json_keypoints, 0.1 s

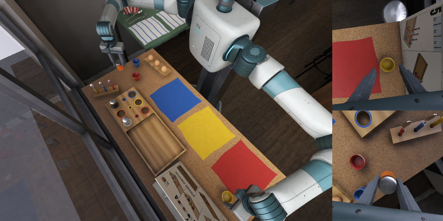R 532 -310 104, 0 0 -100, 80 -61 0, 47. L 415 672 108, 0 0 -100, 99 14 0, 66. Base. Camera 629 463 892, -22 -37 -91, -86 52 -1
{"right": {"points": [531.9, -310.1, 224.3, 505.6, -289.9, 104.2, 559.0, -330.5, 104.4]}, "left": {"points": [414.6, 672.6, 227.9, 457.5, 678.3, 108.0, 372.1, 666.0, 107.9]}, "base": [0.0, 0.0, 0.000]}

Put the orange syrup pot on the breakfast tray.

{"right": {"points": [538.3, -271.9, 257.2, 513.1, -253.1, 137.2, 563.5, -291.3, 137.3]}, "left": {"points": [414.4, 672.4, 227.9, 457.4, 678.2, 108.0, 372.0, 665.9, 107.8]}, "base": [0.1, -0.1, 0.000]}
